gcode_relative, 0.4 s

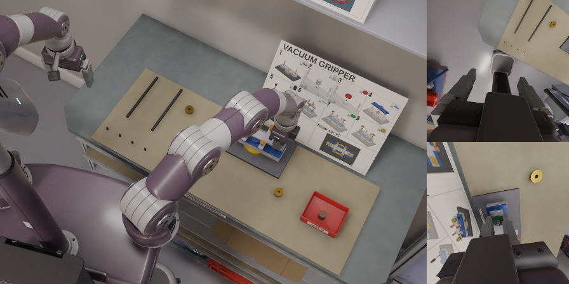R 494 -452 106, -1 0 -100, -97 26 0, 23. L 396 142 370, 0 0 -100, 0 -100 0, 94. Base. Camera -349 -407 1627, 46 9 -88, 25 -97 3

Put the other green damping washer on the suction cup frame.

T1 G91 G1 X0.8 Y0.5 Z-0.7 A0.0 B0.0 C0.0 S34.1
